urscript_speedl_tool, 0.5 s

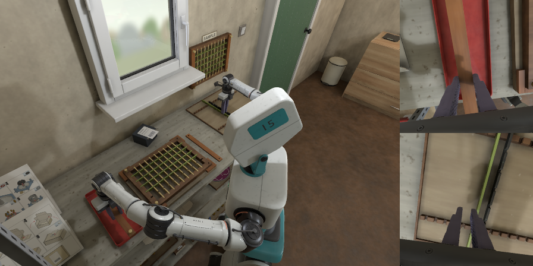R 200 1069 1340, -1 100 -1, 65 2 76, 18. L -359 1036 527, 0 100 0, 71 0 71, 29. Base. Camera 1147, 2 69 72, 100 -2 0

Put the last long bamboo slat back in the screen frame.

speedl(in_tool([0.011, 0.055, 0.041, -0.01, 0.01, 0.14]), a=5) # right
rq_move(219) # right
speedl(in_tool([0.000, 0.000, 0.000, 0.00, 0.00, 0.00]), a=5) # left
rq_move(254) # left
set_base([0.000, 0.000, 0.000])
